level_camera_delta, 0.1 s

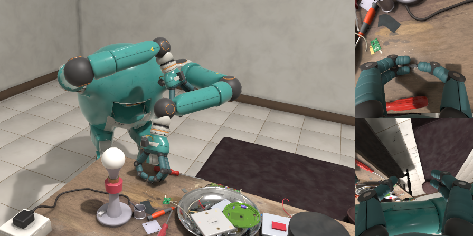R 66 506 1173, 46 87 -20, 59 -13 80, 70, tips 0 -44 146, 12 43 147, -12 43 147. L -51 654 917, -16 85 -50, -83 15 53, 13, tips 0 16 128, 12 -14 129, -12 -14 129. Camera 663, 3 42 91, 100 -6 0

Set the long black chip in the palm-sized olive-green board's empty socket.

R500500500500500500501t500500499i500500500m500500500 L500504499500500500508t500504502i500496502m500496502
